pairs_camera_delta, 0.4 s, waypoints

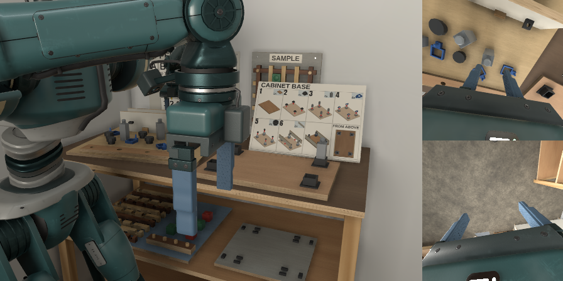R -3 69 431, 0 96 29, 36 -27 89, 110. L -152 -111 1512, 0 96 28, 98 6 -19, 48. Base. Camera 462, 0 -96 -29

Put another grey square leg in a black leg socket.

R: position x=+0 y=+0 z=+0 rotation rx=+0.0 ry=+0.0 rz=+0.0 | L: position x=-14 y=+7 z=+11 rotation rx=+0.2 ry=+0.0 rz=+0.1 | base forward=+0 left=+0 turn_left=+0.0
